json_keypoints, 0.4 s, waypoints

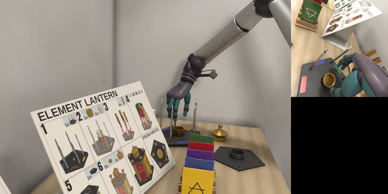R 512 -236 898, 0 0 -100, 54 84 0, 58, tips 15 10 124, 24 83 125, 6 83 126, -10 40 66, -21 39 60. Base. Camera 432 821 1255, 20 -94 -26, -98 -21 3
{"arm": {"points": [511.7, -236.0, 1018.2, 490.8, -268.5, 898.2, 532.7, -203.0, 898.3], "thumb": [14.8, 10.4, 124.1], "index": [24.1, 83.2, 125.4], "middle": [6.3, 83.2, 125.6], "ring": [-10.1, 40.3, 66.2], "little": [-21.1, 39.1, 59.5]}, "base": [0.0, 0.0, 0.000]}

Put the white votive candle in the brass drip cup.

{"arm": {"points": [524.3, -251.3, 1108.3, 502.2, -275.4, 988.2, 546.2, -226.8, 988.3], "thumb": [15.3, 16.9, 124.1], "index": [23.6, 80.2, 125.4], "middle": [6.3, 79.7, 124.6], "ring": [-10.1, 40.3, 65.2], "little": [-20.7, 39.2, 59.6]}}
